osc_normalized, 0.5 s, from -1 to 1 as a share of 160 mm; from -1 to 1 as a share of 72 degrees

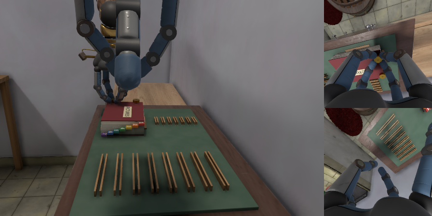R 610 -290 1159, 0 0 -100, 100 0 0, 9, tips 0 -14 179, 146 0 157, 0 14 179, -146 0 158. L 553 195 956, 0 0 -100, -52 85 0, 19, tips 0 19 178, 19 0 177, -1 -19 178, -20 0 178. Base. Camera 613 -627 1217, 13 93 -34, 99 -12 5

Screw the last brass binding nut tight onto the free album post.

[0.000, 0.000, 0.000, 0.000, 0.000, 0.000, 0.91, 0.000, 0.000, 0.000, 0.000, 0.000, 0.000, 0.000, 0.000, 0.000, 0.000, 0.000, 0.000, 0.001, 0.002, -0.002, -0.001, 0.001, -0.716, 0.96, 0.000, 0.000, 0.000, 0.000, 0.000, 0.000, 0.000, 0.000, 0.000, 0.000, 0.000, 0.000, 0.000, 0.000, 0.000]
